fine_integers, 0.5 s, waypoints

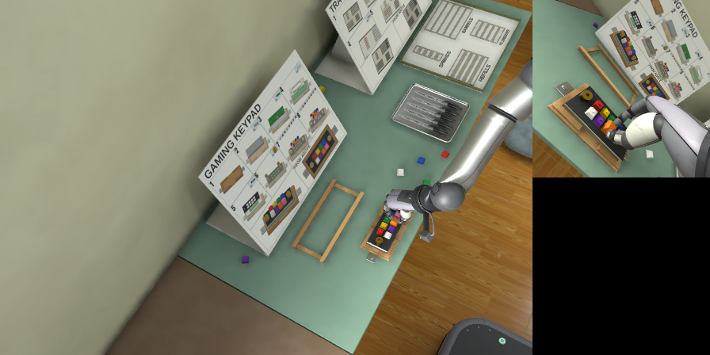R 457 -61 49, 0 0 -100, 100 0 0, 3, tips 13 28 105, 14 49 106, 6 37 53, -8 36 46. Base. Camera 273 583 1312, 35 -40 -85, -84 -53 -10
45693,-6078,4900,22248,22169,-68,310,1348,2773,10469,1384,4944,10561,581,3742,5286,-831,3602,4641,0,0,0

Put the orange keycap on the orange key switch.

45666,-6052,4157,22243,22173,-68,0,1473,3699,10218,1429,4071,10264,578,3696,5309,-829,3606,4633,10,13,-4
